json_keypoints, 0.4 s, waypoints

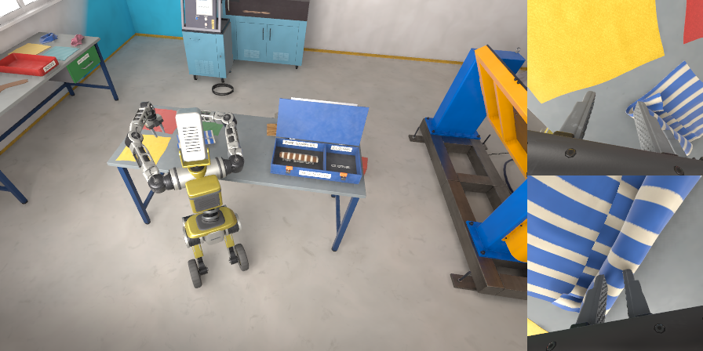R 513 -53 49, 0 0 -100, -83 -56 0, 22. L 565 153 123, -9 -15 -98, 43 -90 10, 50. Base. Camera -1125 105 1386, 63 -27 -73, -37 -93 2
{"right": {"points": [513.0, -53.6, 168.8, 530.2, -41.4, 48.9, 495.8, -64.9, 48.8]}, "left": {"points": [576.1, 171.7, 240.8, 580.3, 122.0, 126.2, 550.4, 184.8, 119.2]}, "base": [0.0, 0.0, 0.000]}

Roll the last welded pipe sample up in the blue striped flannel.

{"right": {"points": [522.0, -54.7, 165.1, 539.3, -42.2, 45.2, 505.0, -65.8, 45.0]}, "left": {"points": [576.6, 171.7, 240.5, 580.7, 122.0, 125.9, 550.8, 184.8, 118.9]}}
